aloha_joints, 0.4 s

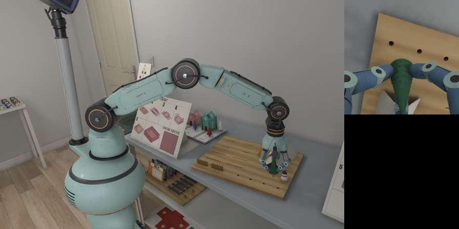R joints 51 58 60 5 58 -140, 407 -514 99, 1 0 -100, 6 100 0, 23, tips 0 -20 146, 18 10 146, -16 9 146. Torso joints 306. Base. Camera -400 -899 701, 59 72 -38, 74 -66 -10
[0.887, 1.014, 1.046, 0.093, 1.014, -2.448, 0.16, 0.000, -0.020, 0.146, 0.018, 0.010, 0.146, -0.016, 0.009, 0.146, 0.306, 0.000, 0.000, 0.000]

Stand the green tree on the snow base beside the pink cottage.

[0.745, 0.869, 1.283, 0.082, 0.919, -2.306, 0.06, 0.000, -0.011, 0.142, 0.005, 0.003, 0.140, -0.004, 0.002, 0.139, 0.306, 0.000, 0.000, 0.000]
